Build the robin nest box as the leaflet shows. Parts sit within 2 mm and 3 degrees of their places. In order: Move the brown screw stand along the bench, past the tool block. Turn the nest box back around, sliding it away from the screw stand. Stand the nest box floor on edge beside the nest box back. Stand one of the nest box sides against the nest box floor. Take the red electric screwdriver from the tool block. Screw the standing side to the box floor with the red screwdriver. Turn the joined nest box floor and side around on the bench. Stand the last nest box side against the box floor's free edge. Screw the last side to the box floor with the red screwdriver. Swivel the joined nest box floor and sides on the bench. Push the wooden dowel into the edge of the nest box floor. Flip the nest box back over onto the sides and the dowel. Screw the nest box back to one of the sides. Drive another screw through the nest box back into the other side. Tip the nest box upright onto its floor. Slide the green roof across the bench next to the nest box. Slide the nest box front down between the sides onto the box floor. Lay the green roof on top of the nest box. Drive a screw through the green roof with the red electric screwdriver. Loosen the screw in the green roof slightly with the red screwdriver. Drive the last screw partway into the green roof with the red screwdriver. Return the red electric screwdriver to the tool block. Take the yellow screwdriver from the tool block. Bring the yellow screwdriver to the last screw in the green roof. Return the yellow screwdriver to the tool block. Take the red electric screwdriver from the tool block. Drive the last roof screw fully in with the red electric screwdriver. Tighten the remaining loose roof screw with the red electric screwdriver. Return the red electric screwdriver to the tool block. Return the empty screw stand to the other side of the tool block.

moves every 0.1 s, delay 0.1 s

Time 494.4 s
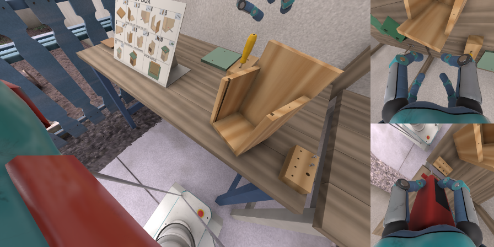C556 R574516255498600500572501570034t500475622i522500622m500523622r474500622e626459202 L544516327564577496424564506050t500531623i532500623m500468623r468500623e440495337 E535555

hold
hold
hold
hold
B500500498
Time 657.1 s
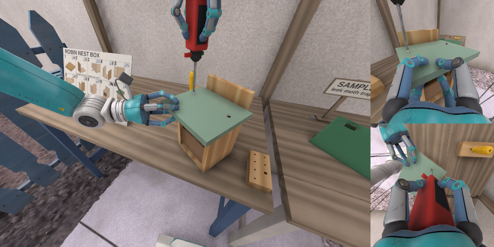C542 R508511335499600501591500542034t500476622i522500622m500523622r475500622e559460283 L494551319600501505504430429017t500518622i519500622m500487623r487500622e395496301 E512542

R501512499 Li454498444r543498440
Li454498444r543498440
R500512500 Li454498444r543498440
Li454498444r543498440
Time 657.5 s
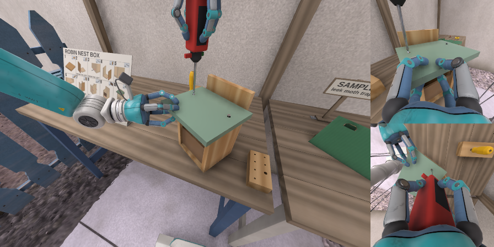C542 R508511335499600502591500542034t500476622i522500622m500523622r475500622e559461283 L494551319600501505504430429017t500518622i519500622m500487623r487500622e395496301 E512542

R500512499 Li454498444r543498440
R501512499 Li454498444r543498440
Li454498444r543498440
R501512499 Li454498444r543498440
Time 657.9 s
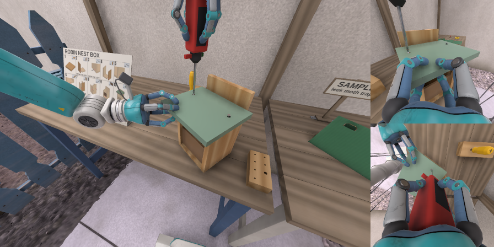C542 R508512335499600501591500542034t500476622i522500622m500523622r475500622e559461283 L494551319600501505504430429017t500518622i519500622m500487623r487500622e395496301 E512542

Li454498444r543498440
R500512500 Li454498444r543498440
R500512500 Li454498444r543498440
Li454498444r543498440
